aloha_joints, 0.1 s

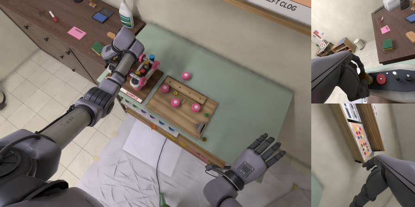R joints -26 0 136 123 21 -151, 445 -255 299, 75 -49 -44, 58 16 80, 96, tips 15 -12 123, 26 105 124, 5 106 125, -16 106 122, -40 102 103. L joints 37 15 50 -23 -97 104, 532 519 156, 1 -1 -100, 42 -91 1, 10, tips 16 -27 108, 22 -61 109, 5 -44 71, -11 -40 64, -27 -38 57. Torso joints 602. Base. Head 33 69. Camera 207 30 869, 30 20 -93, 54 -84 0
[0.649, 0.260, 0.866, -0.408, -1.694, 1.808, 0.10, 0.016, -0.027, 0.108, 0.022, -0.061, 0.109, 0.005, -0.044, 0.071, -0.011, -0.040, 0.064, -0.027, -0.038, 0.057, -0.461, 0.007, 2.373, 2.155, 0.365, -2.636, 1.00, 0.015, -0.012, 0.123, 0.026, 0.105, 0.124, 0.005, 0.106, 0.125, -0.016, 0.106, 0.122, -0.040, 0.102, 0.103, 0.602, 0.000, 0.000, 0.000, 0.575, 1.201]

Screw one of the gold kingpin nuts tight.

[0.478, 0.295, 1.139, -0.368, -1.547, 1.435, 0.00, 0.016, -0.035, 0.106, 0.021, -0.053, 0.106, 0.005, -0.044, 0.068, -0.011, -0.040, 0.061, -0.027, -0.038, 0.056, -0.461, 0.006, 2.373, 2.153, 0.364, -2.636, 1.00, 0.015, -0.012, 0.123, 0.026, 0.105, 0.124, 0.005, 0.106, 0.125, -0.016, 0.106, 0.122, -0.040, 0.102, 0.103, 0.602, 0.000, 0.000, 0.000, 0.572, 1.200]
